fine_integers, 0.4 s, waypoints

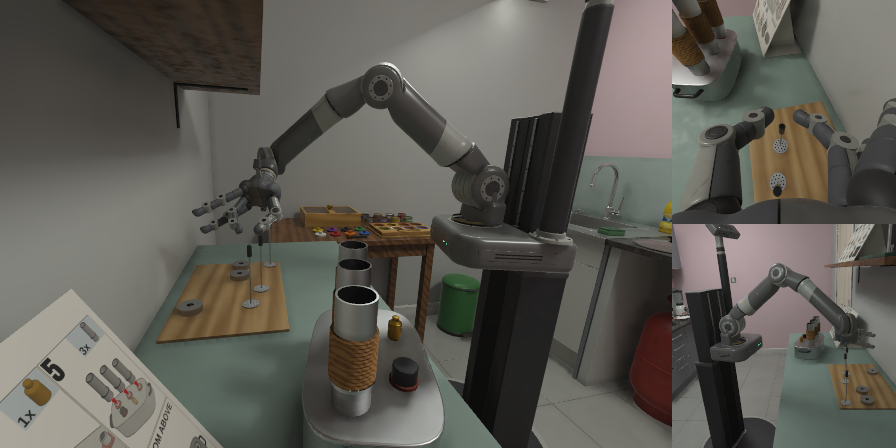R 676 148 218, 1 84 -54, 100 -1 0, 25, tips 0 -25 176, 30 125 157, 0 23 178, -30 124 158. Base. Camera 446 896 419, 2 -97 -24, -100 -3 4
67572,14836,21836,-16271,-16125,-8885,2499,0,-2550,17580,3034,12493,15671,0,2279,17809,-3034,12359,15805,0,0,0

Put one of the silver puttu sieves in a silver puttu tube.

67598,14858,15886,-16276,-16126,-8882,2530,0,-2540,17588,3034,12459,15614,0,2256,17797,-3034,12554,15616,0,0,0
